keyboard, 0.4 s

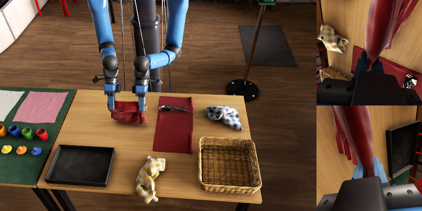R -268 1004 978, -4 89 -46, -9 -46 -88, 22. L -116 1005 964, -5 89 -46, 8 46 89, 14. Base. Camera 1156, -2 72 70, 100 3 0

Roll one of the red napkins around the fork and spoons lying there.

R> a3 f22 s22 k4 j1 x5 L> a3 f22 s22 k4 x4
